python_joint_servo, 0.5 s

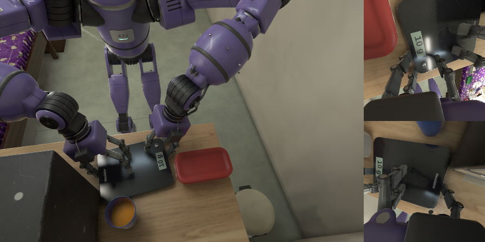R joints 119 72 -94 118 -94 53 -110, 573 -66 30, 25 28 -93, 10 -96 -26, 97. L joints -39 146 59 112 116 -43 61, 524 81 33, 9 -32 -94, 11 -94 33, 56. Torso joints 431. Camera 830 75 664, -52 14 -84, 18 98 5
right.servo_j([2.069, 1.263, -1.644, 2.057, -1.640, 0.923, -1.916])
right.gripper.move(0.097)
left.servo_j([-0.685, 2.541, 1.030, 1.947, 2.032, -0.747, 1.066])
left.gripper.move(0.056)
torso.move(0.431)

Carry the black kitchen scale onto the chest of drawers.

right.servo_j([2.077, 1.301, -1.626, 2.062, -1.594, 0.931, -1.960])
right.gripper.move(0.095)
left.servo_j([-0.673, 2.498, 1.043, 1.952, 2.060, -0.771, 1.019])
left.gripper.move(0.055)
